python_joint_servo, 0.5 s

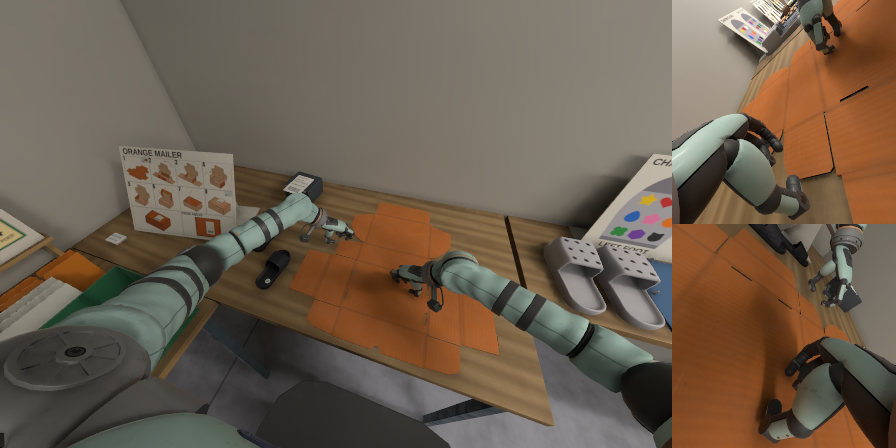R joints 53 35 -65 87 76 -52 9, 480 -35 821, -1 -1 -100, 46 89 -1, 20, tips 13 17 91, 14 62 91, 5 37 62. L joints 44 39 -36 66 103 -63 -35, 569 191 842, 6 -10 -99, -47 87 -12, 20, tips 13 -17 91, 14 -62 91, 5 -36 63. Torso joints 295. Base. Camera 111 29 1425, 65 25 -72, 33 -94 -3
right.servo_j([0.920, 0.614, -1.136, 1.515, 1.322, -0.901, 0.153])
right.gripper.move(0.020)
right.move_thumb(0.013, 0.017, 0.091)
right.move_index(0.014, 0.062, 0.091)
right.move_middle(0.005, 0.037, 0.062)
left.servo_j([0.767, 0.674, -0.636, 1.158, 1.804, -1.098, -0.613])
left.gripper.move(0.020)
left.move_thumb(0.013, -0.017, 0.091)
left.move_index(0.014, -0.062, 0.091)
left.move_middle(0.005, -0.036, 0.063)
torso.move(0.295)
base.move(0.000, 0.000, 0.000)

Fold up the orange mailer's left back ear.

right.servo_j([0.909, 0.602, -1.140, 1.485, 1.321, -0.883, 0.124])
right.move_index(0.013, 0.063, 0.092)
left.servo_j([0.775, 0.649, -0.645, 1.112, 1.792, -1.094, -0.635])
left.move_thumb(0.013, -0.016, 0.091)
left.move_index(0.013, -0.062, 0.091)
